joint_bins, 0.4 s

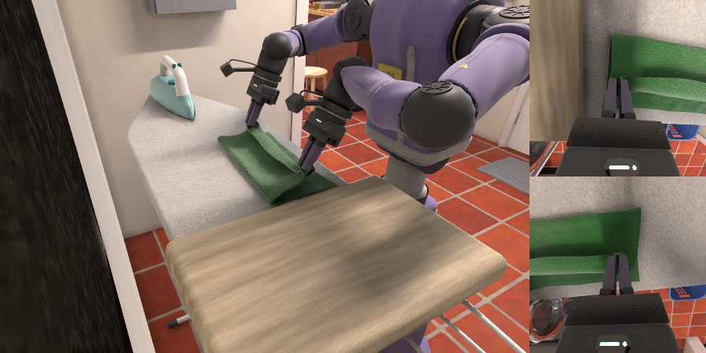R joints 6 71 -11 139 -126 84 51, 302 -241 945, 39 -1 -92, -3 -100 0, 4. L joints 81 20 -96 129 -134 99 106, 305 1 945, 48 -1 -88, -2 -100 0, 4. Torso joints 384. Camera 649 479 1273, -40 -75 -52, -88 47 0

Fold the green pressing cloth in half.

88 132 130 130 103 103 136 0 111 126 110 128 105 125 137 0 128
